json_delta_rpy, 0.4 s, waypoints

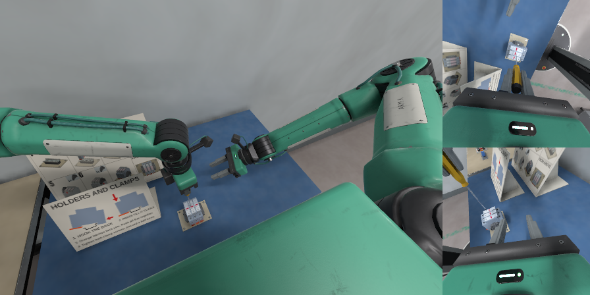R 465 -150 152, 22 83 -50, 97 -26 -1, 44. L 390 -30 241, -1 3 -100, -99 -13 1, 17. Base. Camera 126 -33 724, 58 -26 -77, -40 -92 0

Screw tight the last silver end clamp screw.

{"right": {"position": {"x": 0.0, "y": 0.0, "z": -0.1}}, "left": {"position": {"x": 1.9, "y": -19.7, "z": 0.7}, "rotation": {"roll": 0.0, "pitch": -0.6, "yaw": 50.7}, "grip": 0.00}, "base": {"forward": 0.1, "left": -0.1, "turn_left": 0.0}}
